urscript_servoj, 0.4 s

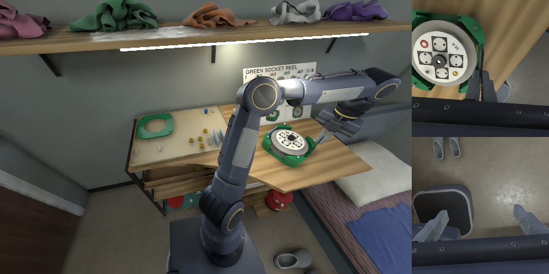R joints -12 -5 -24 109 -23 72 -5, 329 -349 842, 0 0 -100, 0 -100 0, 110. L joints 28 24 38 69 -35 94 33, 492 335 912, 0 0 -100, 45 -89 0, 3. Torso joints 295. Base. Head 78 47. Camera -12 78 1309, 13 67 -73, 98 -20 0
servoj([-0.2174, -0.0872, -0.4177, 1.9103, -0.3969, 1.2627, -0.0874]) # right
rq_move(0) # right
servoj([0.4894, 0.4215, 0.6676, 1.1995, -0.6045, 1.6458, 0.5735]) # left
rq_move(247) # left
set_torso([0.295])
set_base([0.000, 0.000, 0.0000])
set_head([1.3697, 0.8208])

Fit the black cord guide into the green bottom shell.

servoj([0.4999, 0.4139, 0.6664, 1.2203, -0.5986, 1.6230, 0.5726]) # left
rq_move(255) # left
set_base([0.000, 0.000, -0.0005])
set_head([1.3685, 0.8206])
